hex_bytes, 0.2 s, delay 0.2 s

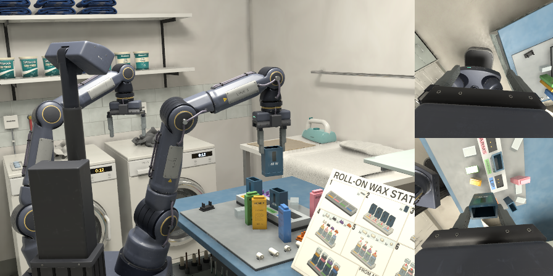R 190 331 1427, 0 100 0, 97 0 24, 59. L -310 310 1690, 0 100 0, 100 0 -6, 110. Base. Camera 622, -1 20 98, 100 4 0

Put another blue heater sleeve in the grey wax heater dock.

9578187AF8008019DF80E800800800800800800000800800800
